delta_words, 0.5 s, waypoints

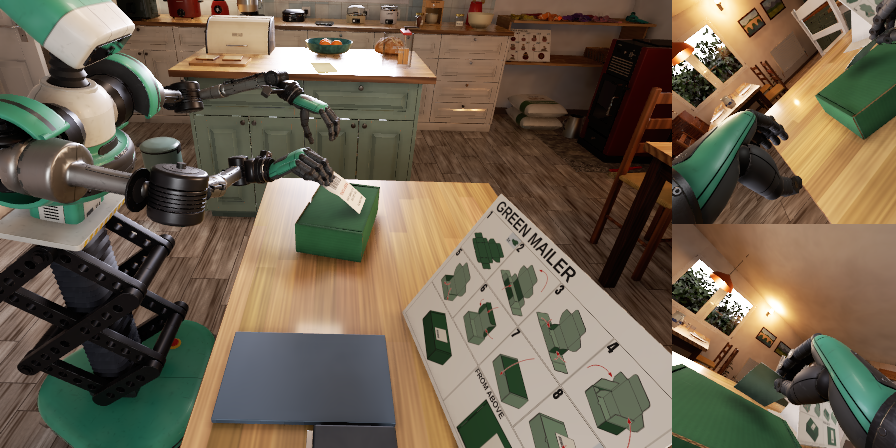R -8 444 928, 86 48 -18, 47 -88 -10, 0, tips 15 42 124, 21 54 125, 4 53 124, -13 49 121, -27 52 109. L -32 449 1221, 27 95 -17, -87 31 38, 55, tips 15 -12 125, 21 -82 126, 4 -82 125, -13 -83 122, -28 -85 109. Base. Camera 1400, 1 52 85, 100 -3 0

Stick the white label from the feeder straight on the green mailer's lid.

R left 16 down 42 away 3 tipaway 1 ccw 1 tipleft 7t500507498i500495498m500496499r500500500l500500500 L near 1 open 1t500500500i500500500m500500500r500500500l500500500 B500500500
